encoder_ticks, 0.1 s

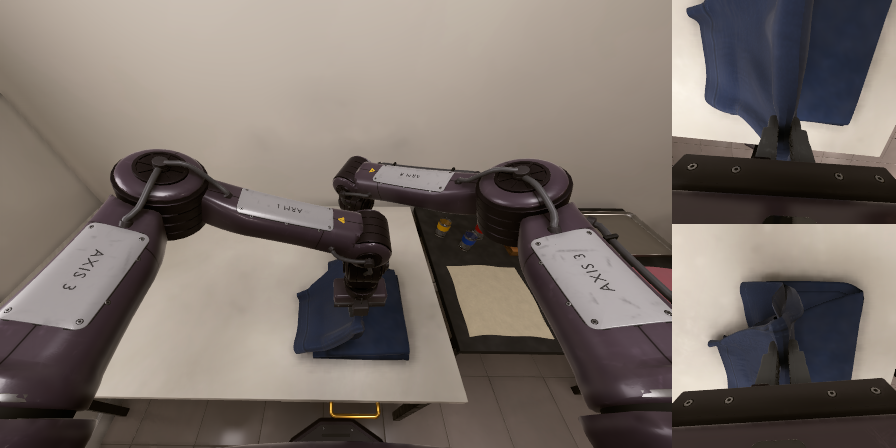R joints 93 6 -115 61 -70 14 -34, 575 -49 972, 0 0 -100, 1 -100 0, 10. L joints 95 2 -111 94 -69 3 3, 398 -51 971, 0 0 -100, 2 -100 0, 12. Torso joints 841. Base. Head 0 46. Camera 139 0 1553, 69 0 -72, 0 -100 0
3103,2115,742,2738,1256,2207,1660,10,3129,2066,780,3117,1266,2083,2085,12,841,0,0,2048,2049,2569

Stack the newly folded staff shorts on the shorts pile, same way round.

3096,2127,738,2743,1265,2200,1655,7,3118,2045,777,3094,1271,2080,2084,8,841,0,0,2048,2049,2570
